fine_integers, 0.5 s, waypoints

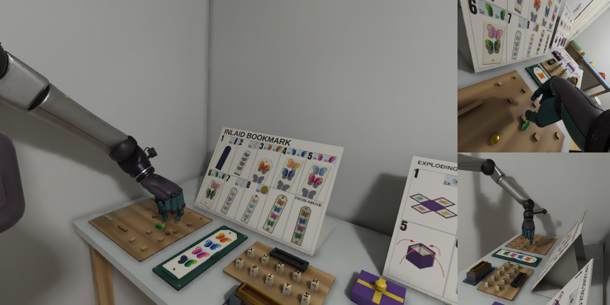R 601 21 42, 1 -10 -99, 4 -99 10, 13, tips 15 27 125, 15 67 126, 7 44 74, -10 40 66, -22 39 60. Base. Camera -6 -306 423, 93 25 -26, 27 -96 4
60069,2113,4203,30366,679,79,1293,1501,2720,12452,1539,6650,12554,654,4376,7393,-1007,4031,6583,-2161,3906,5951,0,0,0

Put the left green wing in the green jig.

60003,2254,3165,30335,463,6,1302,1569,2681,12449,1528,6675,12554,647,4378,7379,-1014,4031,6559,-2135,3900,5954,-11,29,1
